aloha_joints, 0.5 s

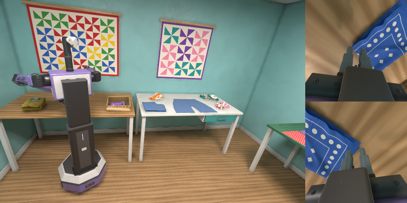R joints 94 5 45 66 104 66 100, 535 -55 52, -10 0 -99, 94 32 -10, 18. L joints 84 34 59 116 45 51 -84, 385 34 48, 13 -32 -94, 23 -91 34, 17. Torso joints 835. Base. Camera -1505 260 881, 70 -59 -39, -61 -79 9
[1.475, 0.601, 1.025, 2.026, 0.787, 0.883, -1.467, 0.19, 1.648, 0.079, 0.785, 1.149, 1.816, 1.155, 1.748, 0.19, 0.835, 0.000, 0.000, 0.000]

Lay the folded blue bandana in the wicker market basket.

[1.558, 0.551, 1.031, 2.031, 0.912, 1.005, -1.521, 0.19, 1.717, 0.126, 0.793, 1.268, 1.791, 1.088, 1.843, 0.19, 0.835, 0.000, 0.000, 0.000]
